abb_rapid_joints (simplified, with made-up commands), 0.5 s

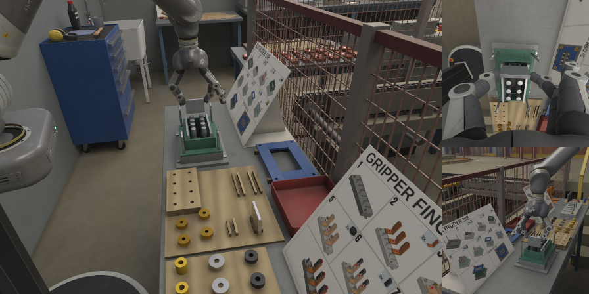R joints 4 33 31 99 -35 59 32, 591 205 1026, 3 5 -100, 98 -22 2, 59, tips 0 -43 176, 30 103 173, 0 40 178, -30 95 176. Torso joints 816. Base. Camera 340 -745 1427, 29 80 -53, 93 -36 -4
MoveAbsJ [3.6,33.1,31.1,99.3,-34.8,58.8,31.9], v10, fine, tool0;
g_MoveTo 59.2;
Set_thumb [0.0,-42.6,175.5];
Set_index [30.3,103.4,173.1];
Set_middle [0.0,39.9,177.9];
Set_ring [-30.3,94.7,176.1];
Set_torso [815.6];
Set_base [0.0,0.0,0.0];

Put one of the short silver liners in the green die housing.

MoveAbsJ [3.9,33.2,31.2,99.8,-34.6,57.6,32.2], v10, fine, tool0;
g_MoveTo 44.6;
Set_thumb [0.0,-24.6,171.5];
Set_index [30.3,108.7,169.4];
Set_middle [0.0,12.9,170.9];
Set_ring [-30.3,94.8,176.1];
Set_base [0.1,0.0,0.0];
